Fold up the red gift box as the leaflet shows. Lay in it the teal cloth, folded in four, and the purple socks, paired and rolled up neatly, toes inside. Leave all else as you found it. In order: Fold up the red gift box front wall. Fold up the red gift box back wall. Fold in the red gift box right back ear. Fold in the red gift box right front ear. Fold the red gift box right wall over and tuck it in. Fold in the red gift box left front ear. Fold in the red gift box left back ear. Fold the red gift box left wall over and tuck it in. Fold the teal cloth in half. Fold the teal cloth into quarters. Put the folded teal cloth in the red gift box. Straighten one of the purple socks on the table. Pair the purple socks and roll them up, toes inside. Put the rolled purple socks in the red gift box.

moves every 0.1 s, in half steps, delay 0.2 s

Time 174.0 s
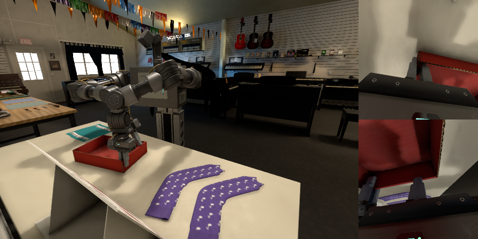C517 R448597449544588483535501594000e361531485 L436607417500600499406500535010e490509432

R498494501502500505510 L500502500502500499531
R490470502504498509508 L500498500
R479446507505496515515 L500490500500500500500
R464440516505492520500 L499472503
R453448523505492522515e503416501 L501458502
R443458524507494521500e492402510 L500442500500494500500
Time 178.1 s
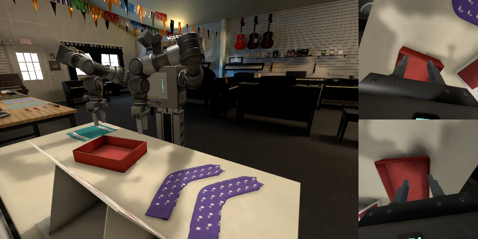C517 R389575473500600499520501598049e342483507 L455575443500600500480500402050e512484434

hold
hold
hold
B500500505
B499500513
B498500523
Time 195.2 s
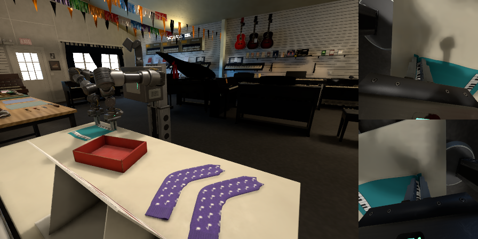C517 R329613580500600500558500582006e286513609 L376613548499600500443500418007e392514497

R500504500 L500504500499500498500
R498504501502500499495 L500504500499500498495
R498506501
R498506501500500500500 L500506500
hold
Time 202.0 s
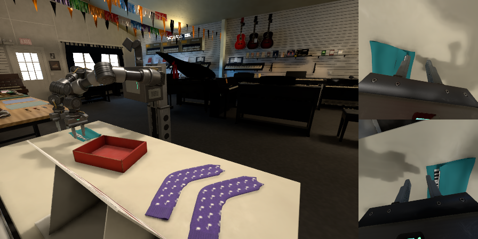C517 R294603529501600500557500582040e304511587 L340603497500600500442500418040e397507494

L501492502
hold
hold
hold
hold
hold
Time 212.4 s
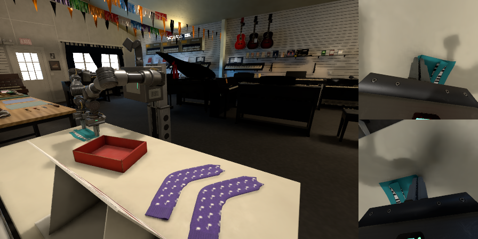C517 R313613557498600498563503577002e289515605 L356613521498600499438498421003e400514490

R491450491 L493450490
R487436486 L490438487
R484432479500498500500 L488432483
R480436474500496500500 L485434482500496500500
R477438473500494500500 L485436482499494498500
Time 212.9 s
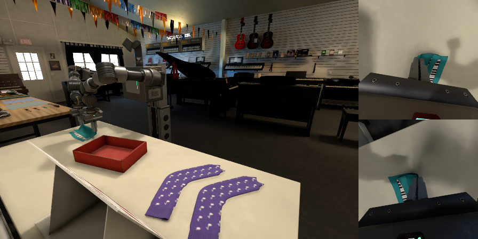C517 R310601555500600500564500577002e289507606 L354601518500600500436500423003e401505490

R477438473500490500500 L487438486499490498500e506454508
R476436471501486502500 L493438494500486500500e507452510
R478440471501480502500 L499440503500480500500e509448511
R480446465500474500500 L507448510500474500500e509450511
R484456459500466500500 L516456515500468500500e515460504
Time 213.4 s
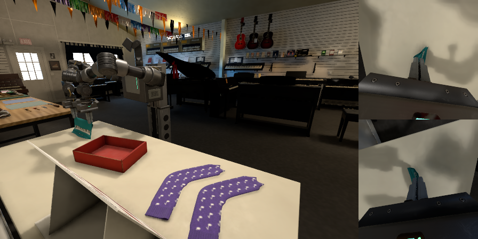C517 R305585547500600500556500583002e293496604 L351585516500600500445500417003e403493492

R499470450500464500500 L533470514500464500500e523476492
R517482442501462502500 L545480508500462500500
R530488436501464502500 L553488500500464500500
R535490436500466500500 L552492498502466499500e536486482
R535494436498466501500 L549494502502466499500e534476489
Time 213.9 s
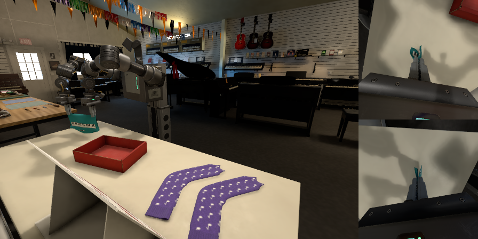C517 R306577534500600501528499596002e303491593 L360577518500600499472499404003e409487490

R533496437498464501500 L545494506500466500500e531480490
R536498438498464501500 L541496508500464500500e526492488
R536498438500466500500 L538498507500464500500
R535498442500468500500 L535500504502468499500
R532500448500470500500 L528500505502472499500
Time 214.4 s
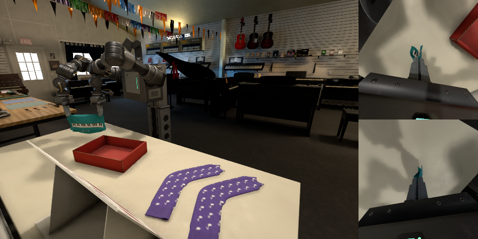C517 R315576518500600500498500600002e319492579 L371576519500600499503499400003e417484487

R524500461498478501500 L521498504502478499500
R518500472498484501500 L515498504499484498500
R509498487 L506500504499490498500
R505500496500496500500 L501500502
hold
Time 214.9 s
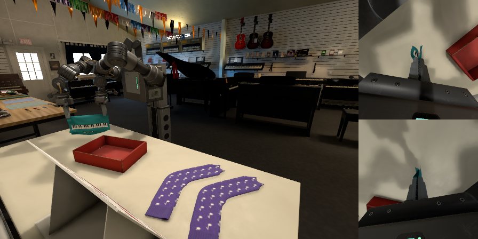C517 R321576509500600500480500598002e331495571 L376576520501600500520499402003e420484485

hold
hold
hold
hold
hold
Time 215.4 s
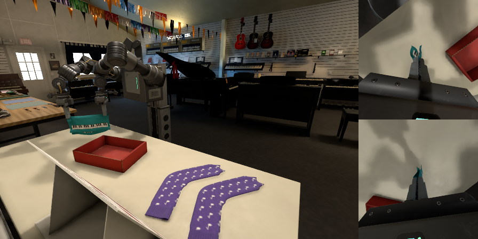C517 R321576509500600500480500598002e331495571 L376576520501600500521499402003e420484485

hold
hold
L501500502
hold
R500506500 L501506502501500502500
R501514502 L501516502501502502500
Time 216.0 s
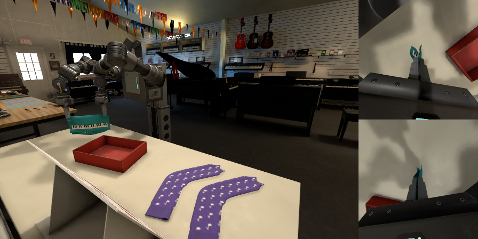C517 R321576509500600500480500598002e331495571 L376576520501600500521499402003e420484485

R502526504 L500528504501502502500
R499536507 L499538507
R497544512 L498542514
R496544520 L496542520499502503500
R495538524 L494538525499504503500e471522509
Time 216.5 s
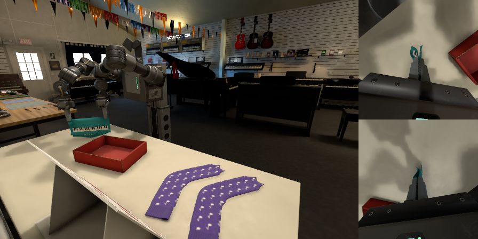C517 R321583510500600500480500598002e328499572 L375583522500600500520500402003e417490484

R495534528 L495536528499504503500
R494532531e462502524 L494534531499504503500
R493532534 L493532534499504503500
R492532536 L493532534499504503500
R493530534 L493530534499504503500
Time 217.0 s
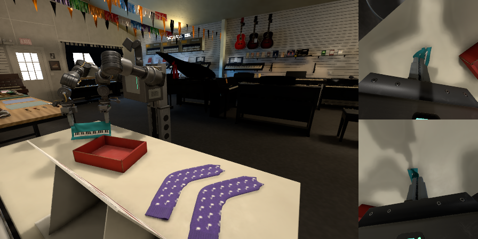C517 R319593517500600500480500598002e319501576 L374593529498600499516500401003e409496487

R493530534 L494530536499504503500
R493530534 L494530536
R492532536 L494532536501502502500
R494532536 L493532534501502502500
R493532534 L493532534501504502500
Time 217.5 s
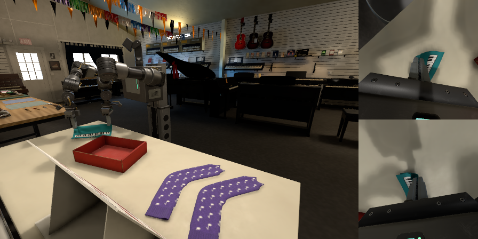C517 R317600526500600500480500598002e310504582 L372601537496600499513499401003e401503491

R493530534 L493530532499504503500
R493532534 L493530534
R493532534 L493530534501502502500
R494530531 L493530534501502502500
R494522529 L494524529501502502500e475518527
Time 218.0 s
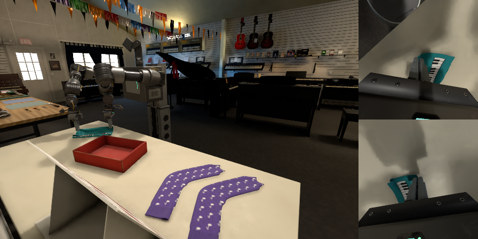C517 R316609535500600500480500598002e304508587 L370609546494600499511499401003e393510497

R494514527 L496514526
R495506524 L496506521
R498502516500500500500 L498502514
hold
hold
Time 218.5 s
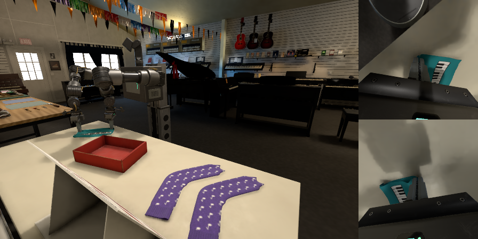C517 R314612541500600500480500598002e300510591 L369612552493600499510500400003e388513502

L500500500
hold
hold
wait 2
R500502500500500500510 L501498502500502500510
R499502503500500500514 L500498504500502500513
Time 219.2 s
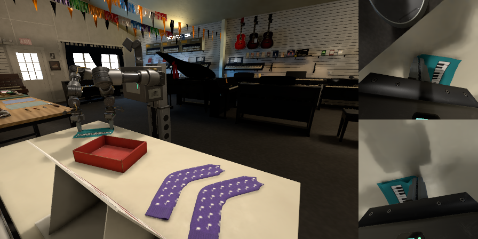C517 R314612541500600500480500598002e300510591 L369612552493600499510500400003e388513502

L500498504
hold
hold
hold
hold
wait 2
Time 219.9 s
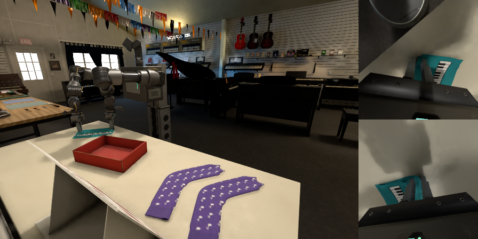C517 R314612541500600500480500598016e299510591 L369612553493600499509500400016e388513502

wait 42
R501498502500500500509 L501500502501502502510
R498496510 L500496509499504503500
R497490517500500500514 L497490517500508504512
R497484517 L495482518499510507500
R498478514 L497478512499512507500
R499474507e496476511 L501474506499512507500
R499470503500500500504e501472506 L502472504499512507504
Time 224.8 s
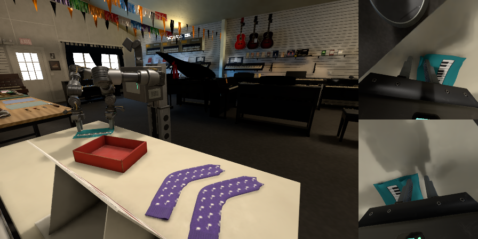C517 R314610544500600500480500598030e297507594 L368610556490599499503500400030e387511504

R499470498 L501472497497512508500
R500472496 L500474496496512506500
R503476492 L501476493498510505500
R504480489 L502478490498508505500
R502484490 L502484490
